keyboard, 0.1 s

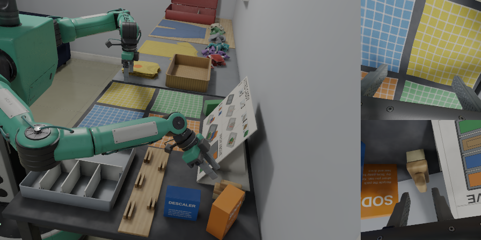R 177 617 682, 72 66 -20, 27 0 96, 37. L -187 558 1241, 0 100 0, 4 0 100, 110. Base. Camera 1523, 6 53 84, 99 -11 0

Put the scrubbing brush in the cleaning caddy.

R> d2 f2
